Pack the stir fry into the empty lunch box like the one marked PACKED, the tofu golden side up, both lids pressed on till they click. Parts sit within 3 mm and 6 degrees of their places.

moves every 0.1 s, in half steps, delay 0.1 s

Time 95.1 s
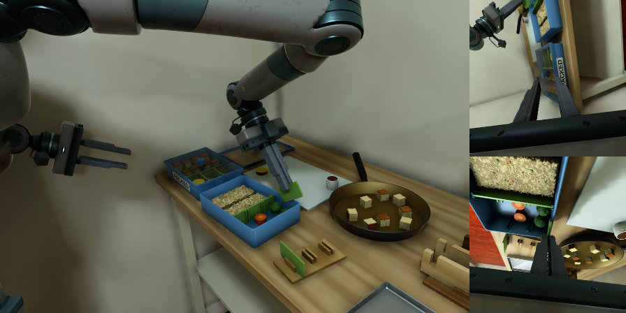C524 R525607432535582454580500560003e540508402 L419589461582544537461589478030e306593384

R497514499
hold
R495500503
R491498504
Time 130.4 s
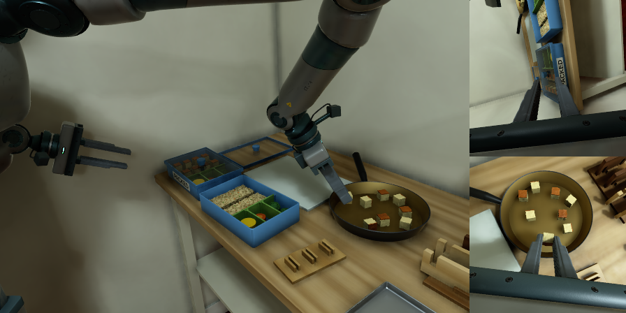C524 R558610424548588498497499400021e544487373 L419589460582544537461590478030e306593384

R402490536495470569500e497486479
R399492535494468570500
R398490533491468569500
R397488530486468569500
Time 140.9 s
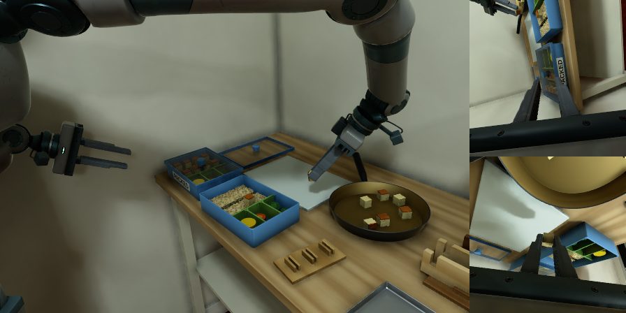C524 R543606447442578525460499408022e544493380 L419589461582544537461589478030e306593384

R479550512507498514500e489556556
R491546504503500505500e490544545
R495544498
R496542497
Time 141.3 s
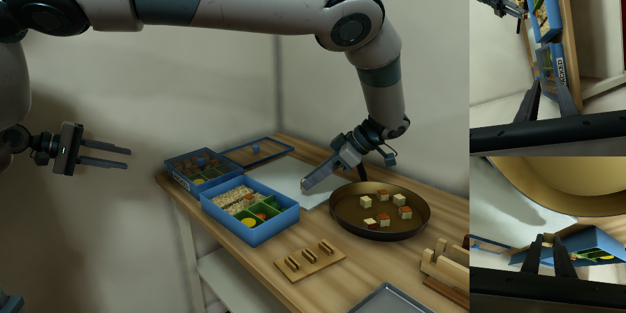C524 R539615450435571527461500408021e542504390 L419589461582545537461589478030e306593384

R496540497
R499528498
hold
hold
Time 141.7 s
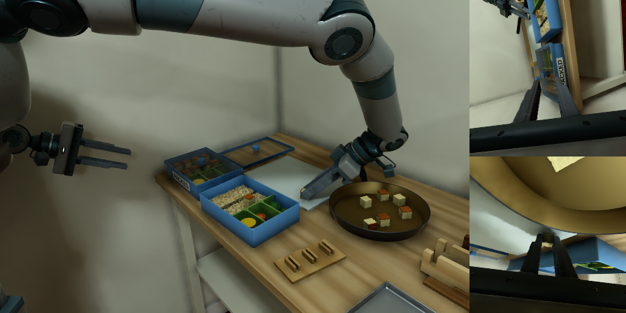C524 R539622450435570527461500408022e541509394 L419589461582545536461589478030e306593384

hold
R497498499500500500509
hold
hold
hold
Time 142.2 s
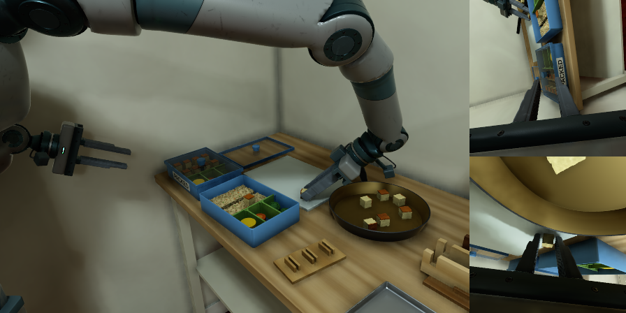C524 R539622450435570527461500408030e541510395 L419589461582544537461589478030e306593384

R496494497
R496478497
R499458498501500497500
R496448497494500483500
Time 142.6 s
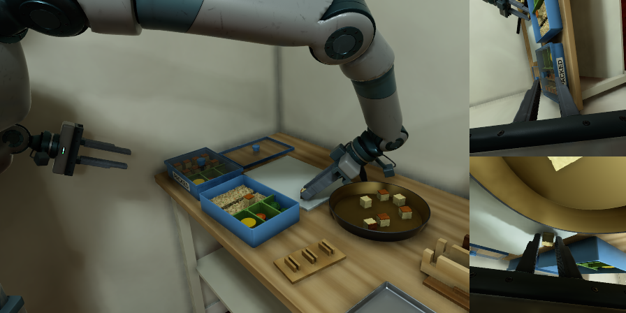C524 R539620450435570527461500408030e541509394 L419589461582544537461589478030e306593384

R492452497484500468500
R489466501481500456500
R488482503481500451500
R491494504481500451500
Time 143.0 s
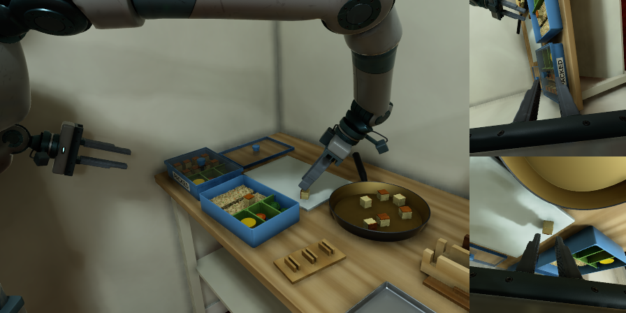C524 R538613449450584520461499408030e543497385 L419589460582544537461590478030e306593384

R493500503481500451500
R495500503481500451500
R495498503480500450500
R495496503480500450500
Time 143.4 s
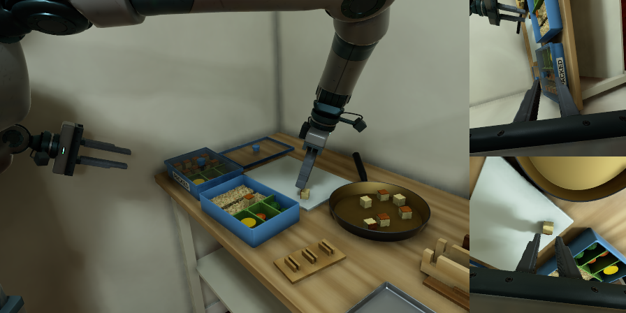C524 R537614450476597510461500408030e544492380 L419589461582544537461589478030e306593384

R495496503477500442500
R495494503473500435500
R495492503469500426500
R494488505468500420500e479552628
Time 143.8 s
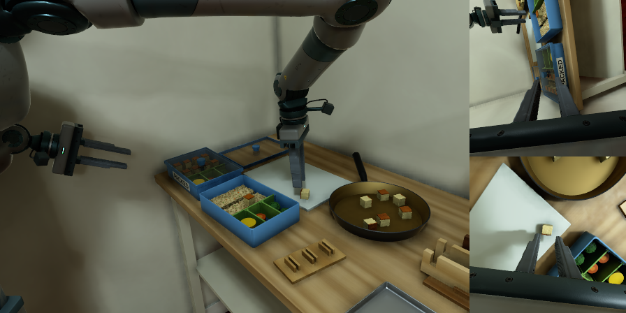C524 R535613450511599494461499408030e544495386 L419589461582544537461590478030e306593384

R495492507472500427500
R495504507479500442500
R496512502486500462500
hold
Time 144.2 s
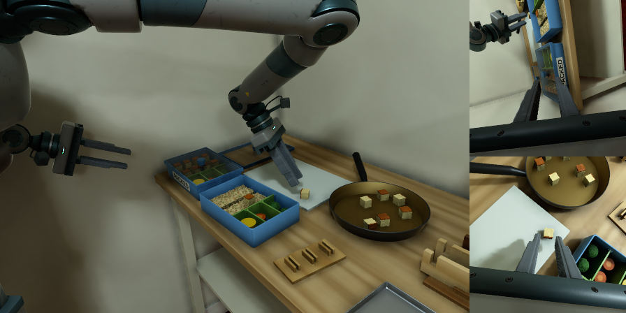C524 R534613452548585480461500408030e540504407 L419589461582544537461589478030e307593384

R497502495497500493500
hold
hold
hold
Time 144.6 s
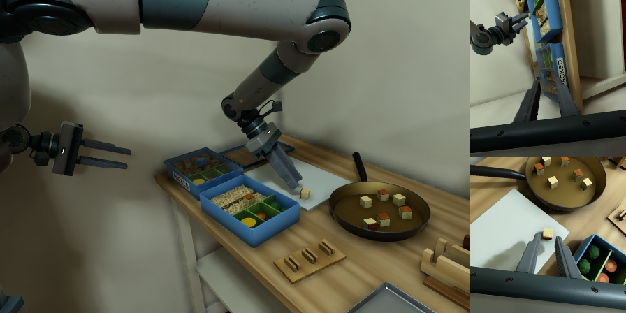C524 R534614452553582478461500408030e537507412 L419589460582544537461590478030e307593383

R508514494
R517530490
R524540486
R523536489
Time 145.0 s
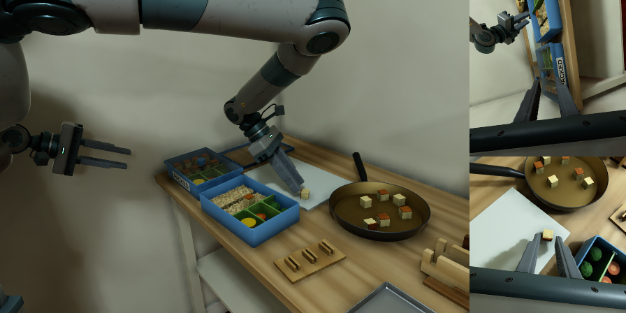C524 R536618451553582478461500408030e537508412 L419589461582544537461589478030e306593384

R514524491
R505510496
hold
hold
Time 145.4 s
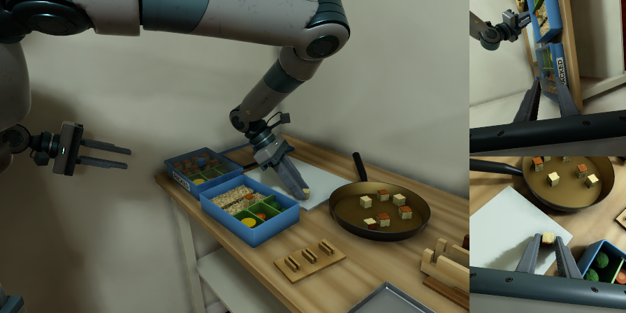C524 R539622450553582478461500408030e537510412 L419589461582544537461589478030e307593384

R499496498500502500497
R499498498500502500496
hold
R497498499500500500497
hold
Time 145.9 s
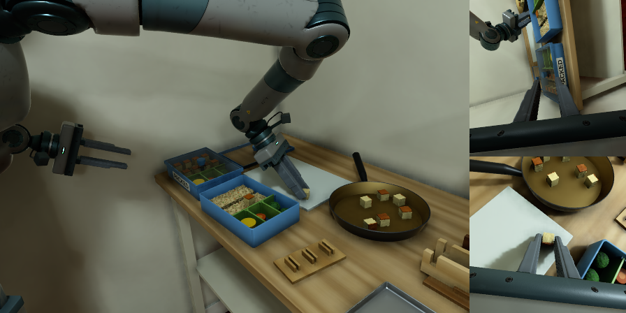C524 R539622450553582477461500408026e537510412 L419589461582544537461589478030e306593384

R496496497500500500497
hold
hold
hold
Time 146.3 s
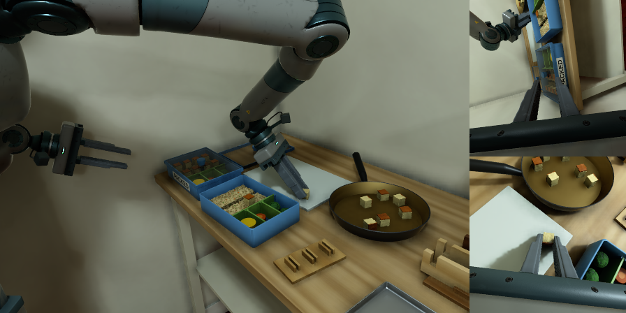C524 R539622450553582477461500408021e537510412 L419589461582544537461589478030e306593384

hold
R499476498
R497452499501498502500
R488426497504492509500
R472416493508484521500
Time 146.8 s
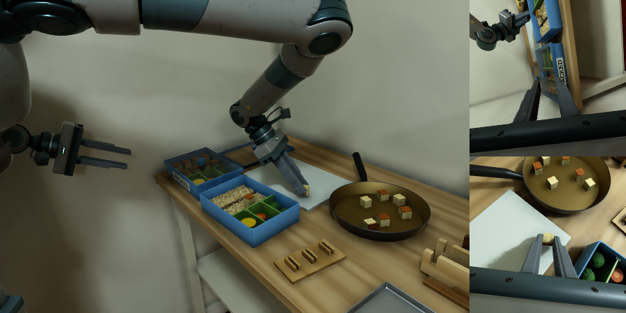C524 R539617450552582478461500408021e538508410 L419589461582544536461589478030e306593384

R453432489513474536500
R435458485515466550500
R422482482514460562500
R415492481511456568500
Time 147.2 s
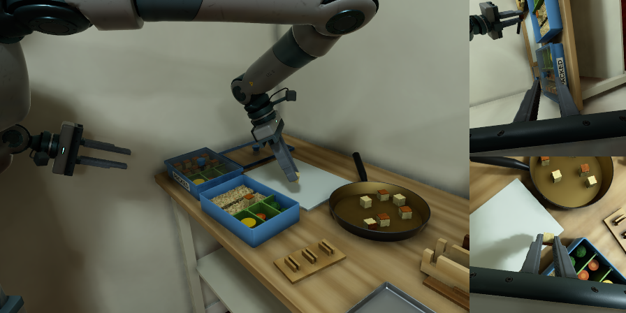C524 R530607448534594491477500403021e543498395 L419589460582544536461590478030e306593384

R413494480507454570500
R413492475503454570500
R414490473498454570500
R413488471494454570500
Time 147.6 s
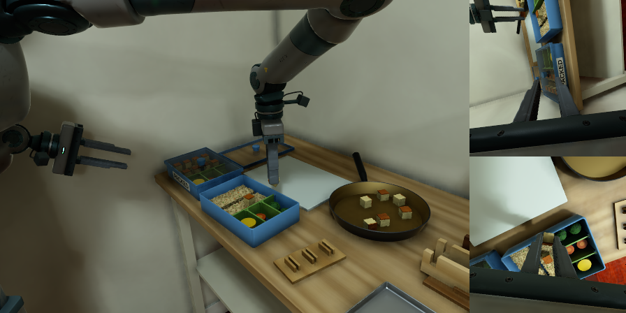C524 R515606444495600498505498400021e544492380 L419589461582544536461590478030e306593384

R415486470489456570500
R416484467485456570500
R418482464479456568500
R419480461474454566500e492540590
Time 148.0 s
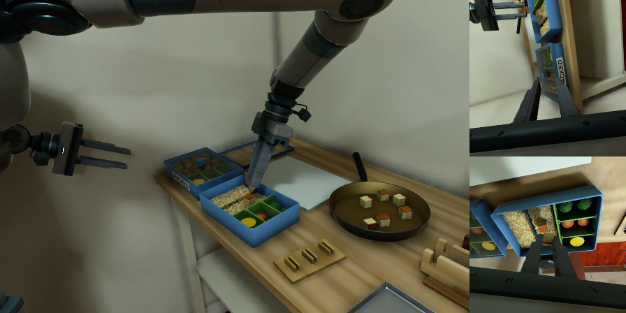C524 R501604438457589484533499405021e544492381 L419589461582544537461589478030e306593384

R424486461471456560500e486548604
R433494466471460554500e479558608
R451516472476472538500
R469534482484482523500
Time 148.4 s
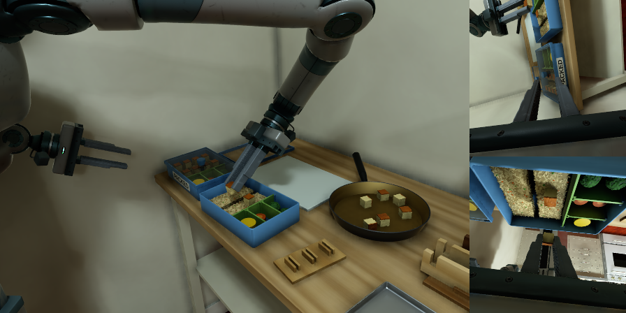C524 R488603432436564457556500417021e542500398 L419589461582545537461589478030e306593384

R486530489
hold
hold
R497500499
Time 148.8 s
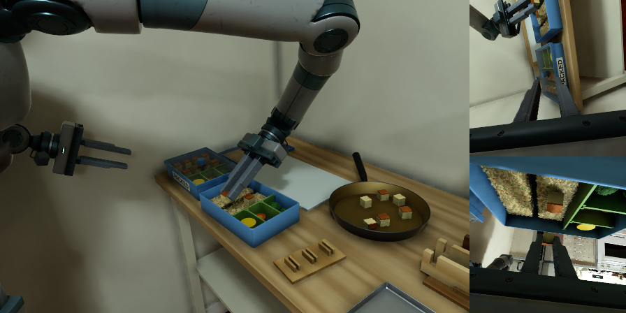C524 R486607431435557450560500420021e539507406 L419589461582544537461589478030e306593383

hold
hold
hold
R500510500
